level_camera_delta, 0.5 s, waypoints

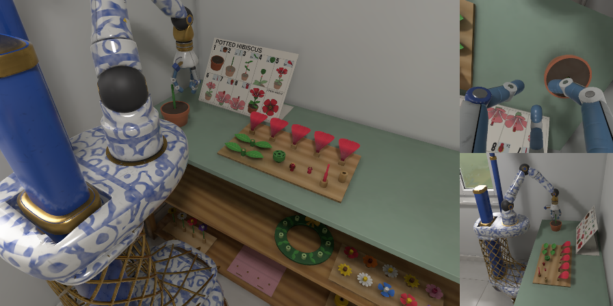R -157 489 1044, 1 100 -1, -71 1 70, 40, tips 0 -28 146, 24 14 146, -24 14 146. Camera 669, 0 61 79, 100 0 0

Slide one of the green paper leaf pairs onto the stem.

R653574406501523500501t500500500i500500500m500500500
